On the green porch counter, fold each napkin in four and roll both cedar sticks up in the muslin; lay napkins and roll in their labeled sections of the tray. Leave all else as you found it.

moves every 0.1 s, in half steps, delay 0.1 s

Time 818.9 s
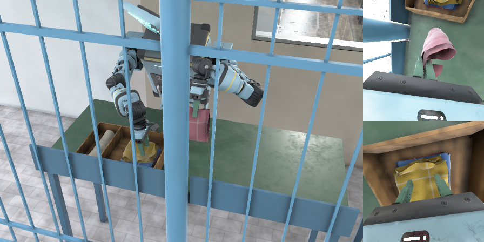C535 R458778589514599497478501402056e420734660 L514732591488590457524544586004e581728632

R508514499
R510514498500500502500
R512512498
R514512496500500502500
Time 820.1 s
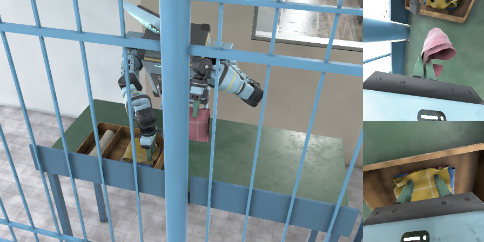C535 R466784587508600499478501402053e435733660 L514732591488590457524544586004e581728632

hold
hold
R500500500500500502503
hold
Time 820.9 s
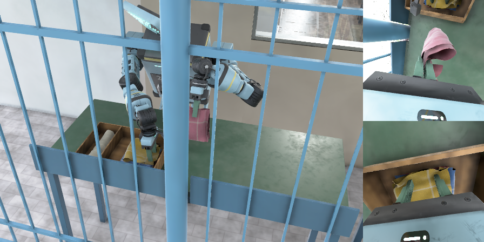C535 R467785587508600499478500402053e436733660 L514732591488590457524544586004e581728632

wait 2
R500504498
R500506498
R502506500500500500503
R502506502
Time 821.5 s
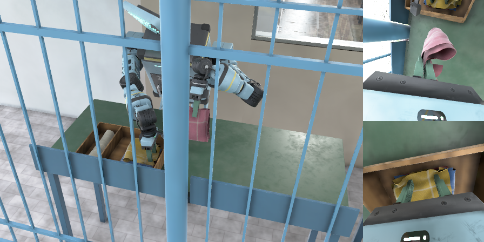C535 R467785586508600499478500402053e437733660 L514732591488590457524544586004e581728632

R500506502
R500508500500500500497
R500508500
hold
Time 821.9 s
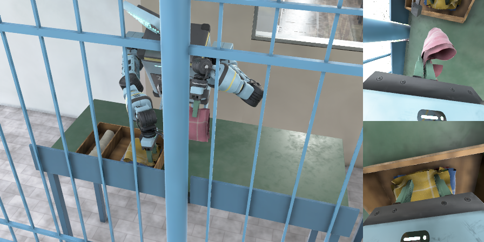C535 R467786586508600498478500402053e436734660 L514732591488590457524544586004e581728632

R500506500
hold
L500500500
R500508500500500500503
hold
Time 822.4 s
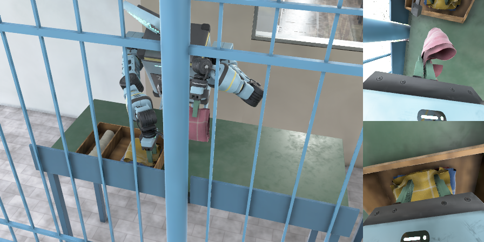C535 R467786586508600498478500402053e437734660 L514732591488590457524544586004e581728632

R500506500
R500506500502500500500
hold
hold
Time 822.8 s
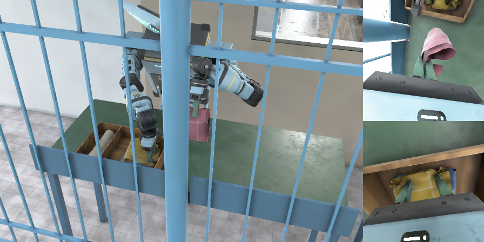C535 R467786586508600498478500402056e437734660 L514732591488590457524544586004e581728632

hold
R498482500
R496464501
R492454503498500500500
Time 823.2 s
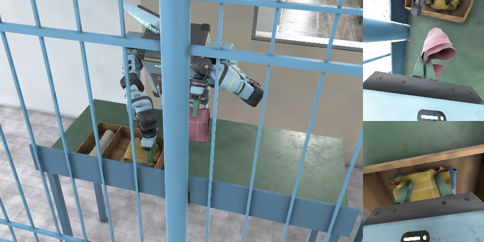C535 R467785587508600499478501402056e437733660 L514732591488590457524544586004e581728632

R489454506496502503500
R481452509495502505500
R476450516495502505503
R471448523495504505500
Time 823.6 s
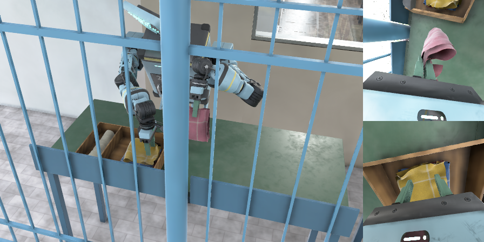C535 R464775588506600496477498403056e429731660 L514732591488590457524544586004e581728632

R466448530493504507500
R461452534493504507500
R456456539493504507500e427492513
R454464540493502507500e428490517
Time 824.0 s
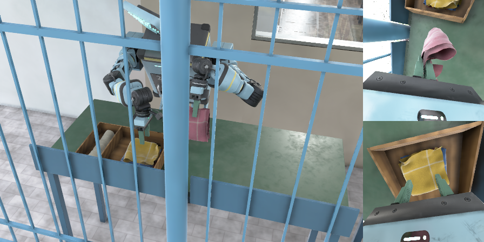C535 R457764594501600491475491404059e415730661 L514732591488590457524544586004e581728632

R452472540495502505503e426478522
R452480542496502503500e425470526
R450482542e431472527
R448486545e432476533
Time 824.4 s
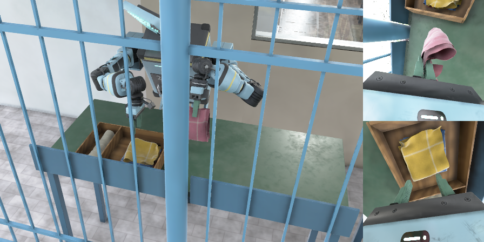C535 R446757602496599485473485405062e398726665 L514732591488590457524544586004e581728632

R446486545e433478537
R442488545500500500500e439488536
R442490545500500500504e438490542
R442488544e442488544
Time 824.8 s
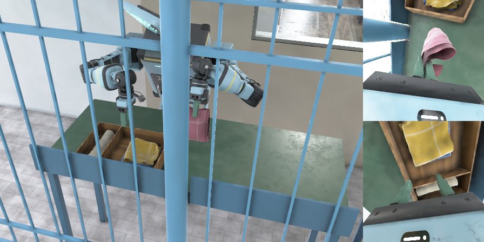C535 R434755612496599485474485405062e384722673 L514732591488590458524544586004e581728632

R442492545500500500500
R442492545
R444494543
R444494541500500502500
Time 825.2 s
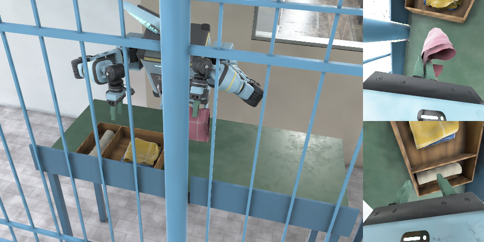C535 R422753622496599484474484405066e371721683 L514732591488590457524544586004e581728632

R446496541500500502503
R447496539500500500500
R449496538
R451498536500500500500
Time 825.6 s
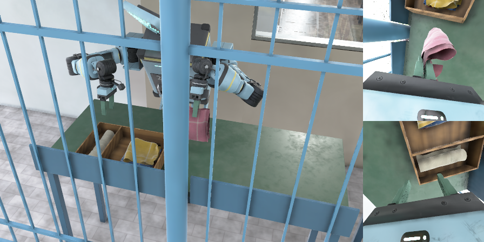C535 R410751630496599484474483405069e362722693 L514732591488590457524544586004e581728632

R453500536e469500549
R453500534e472496551
R456498531
R473500520498500500500
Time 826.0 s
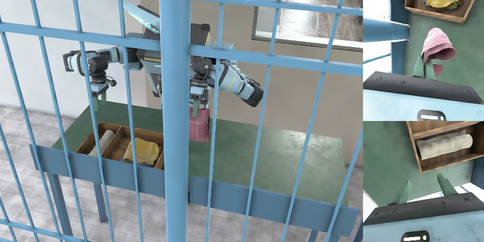C535 R399751638496599484474483405069e355723704 L514732591488590458524544586004e581727632

hold
hold
R502498498
hold
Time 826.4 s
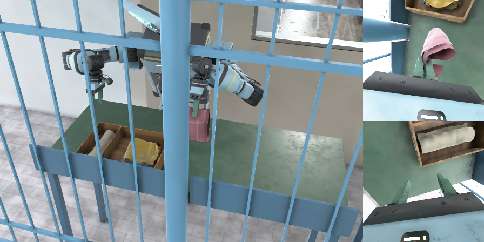C535 R396751641496598483474482405069e353723708 L514732591488590457524544586004e581727632

hold
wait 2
L498500500
L484500501e491494495
L469500499498500500500e485478494
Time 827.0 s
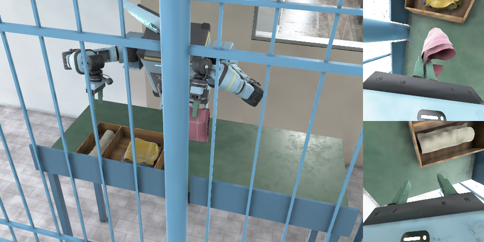C535 R396751640496598483474482405069e353723708 L513732591488590457524544586004e581727632

L459500498e483472495
L459496498496500501500e481472495
L457502499e481476495
L455500497496502501500e477470496
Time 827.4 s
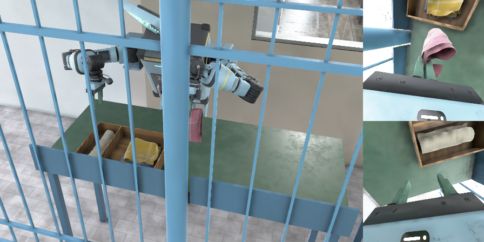C535 R396751640496598483474482405069e353723707 L505732591488589456524546586004e577722630

L453500497496502501500e473478494
L451500498496500503500
L448504494496500503500
L446500492496502501500
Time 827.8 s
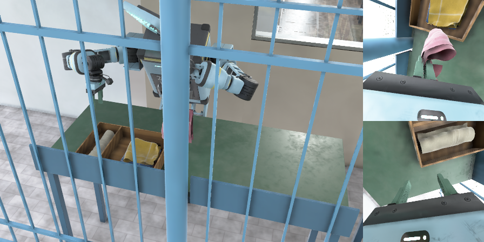C535 R396751640496598483474482405069e353724707 L494732590487588453524548584004e571718629

L444502493496502501500
L444502493494500501500
L444504491494500503500
L444502489494502503500
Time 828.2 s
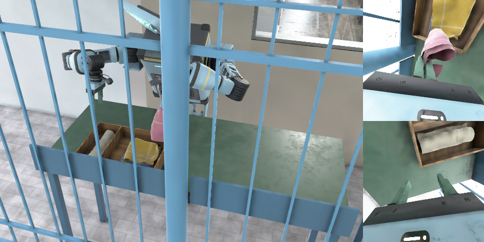C535 R396751640496598483474482405069e353723707 L482733588486586450524551582004e561717627

L444504489494502501500
L444508489492502501500
L445512486492502503500
L449514486494502503500
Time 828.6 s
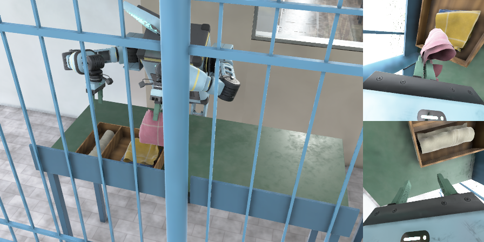C535 R396751640496598483474482405069e353723707 L470734585484583447525555579004e550717626

L453514485494502503500
L453516485492502503500
L455516487492502501500
L459516486494500501500
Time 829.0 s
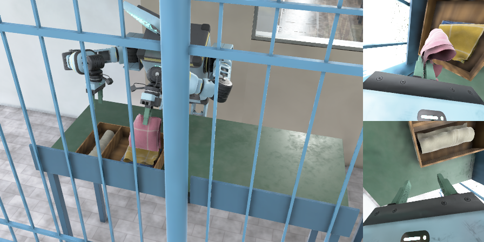C535 R396751640496598483474482405069e353723707 L460738582482580443525560577004e542719627

L463516486494500503500
L466518487496502503500
L468516487496502503500
L470514489494502501500
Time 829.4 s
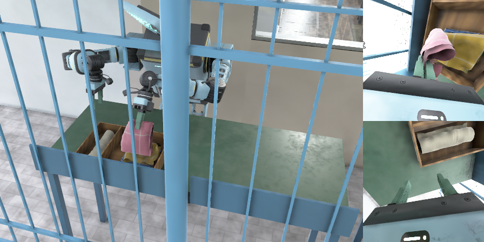C535 R396751640496598483474482405069e353723707 L452741579481578441525562574004e535720627

L481508493
hold
L500500500500500502500
hold
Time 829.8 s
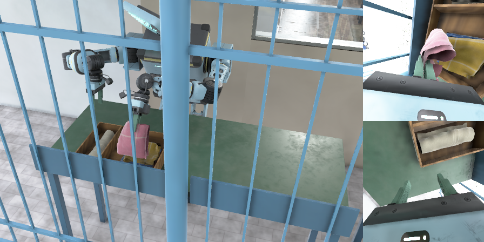C535 R396751640496598483474482405069e353723707 L448743577480577439525564573004e531721628

hold
hold
hold
L502508500
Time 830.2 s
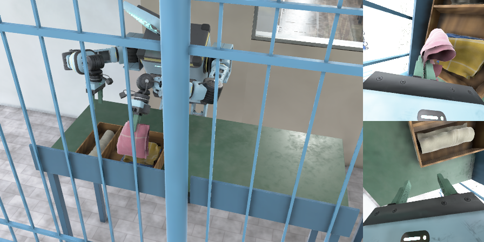C535 R396751640496598483474482405069e353723707 L448743577480577439524564573004e532722628

L502518500
L502522502498500500500
L505522503
L505522505
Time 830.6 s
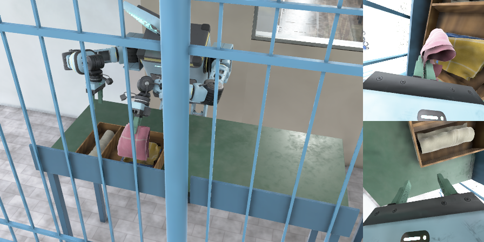C535 R396751640496598483474482405069e353723707 L449746578480576439524565572004e533723628

L503522506
L503522508
L504522512498500500500
L504518515
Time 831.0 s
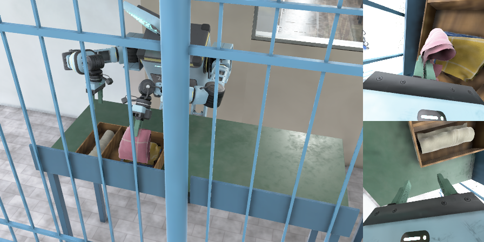C535 R396751640496598483474482405069e353723707 L450751579480576438524565572004e534726627

L505516519
L508516525
L509518529
L508518527
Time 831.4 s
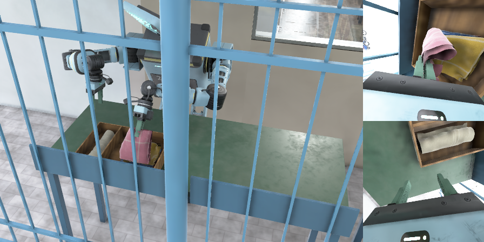C535 R396751640496598483474482405069e353723707 L451755584480576438524566572004e537729627

L508518525502500500500
L508522525506500497500
L506524523512500496500
L505524521514500496500
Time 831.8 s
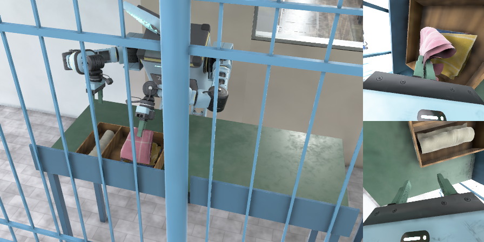C535 R396751640496598483474482405069e353723707 L453759589480577440525563573004e539732627

L505522519512500496500
L505524517512500496500
L504524514512500496500
L504522512514500496500
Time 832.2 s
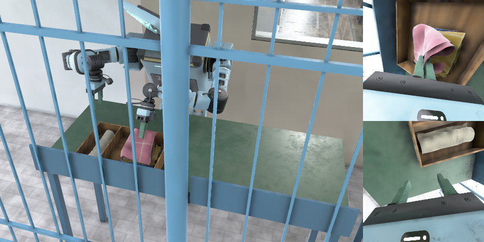C535 R396751640496598483474482405069e353723707 L454764593483583447526556579004e539734627

L502520512514500496500
L502520510514500496500
L503520508512500496500
L503512506
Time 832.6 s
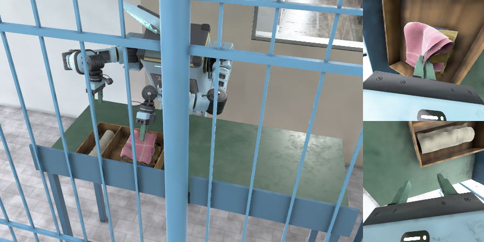C535 R396751640496598483474482405069e353723707 L454769596485588456528547584004e538736627

L500504502502500498500
hold
hold
hold
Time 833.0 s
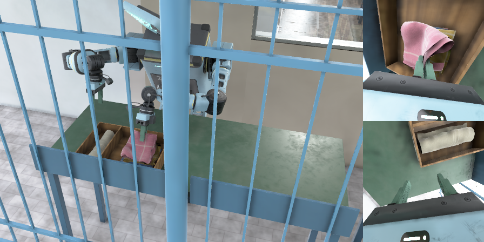C535 R396751640496598483474482405069e353723707 L454770596486589457529545585004e537736627

L508502497498500500500
L515504494496500503500
L515506492496500503500
L511508494496500501500
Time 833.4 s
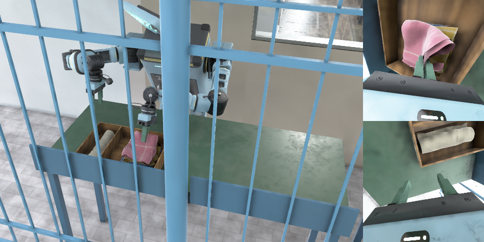C535 R396751640496598483474482405069e353723707 L456770595485588456528547584004e539737627

L504512499494500501500
L498514500492502503500
L496516503490502504500e508506501
L495518505490502504500e506506501
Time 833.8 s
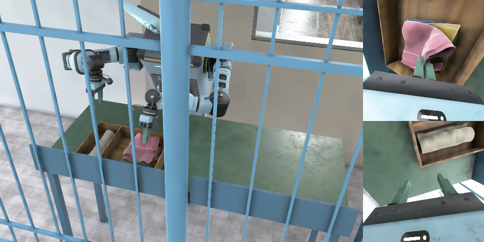C535 R396751640496598483474482405069e353723707 L457773595484586452528551581004e541739627

L489514506494504503500
L487510506
L483506507498502500500
L483506507496502501500
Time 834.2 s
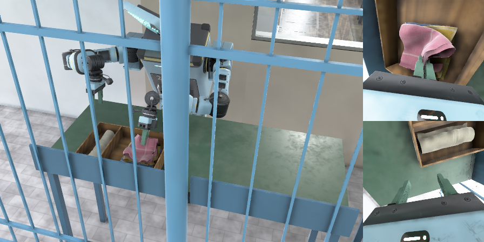C535 R396751640496598483474482405069e353723707 L455776596482584449529555579004e541740627

L483504507
L483502507498502502500
L481502507498504502500
L483502507
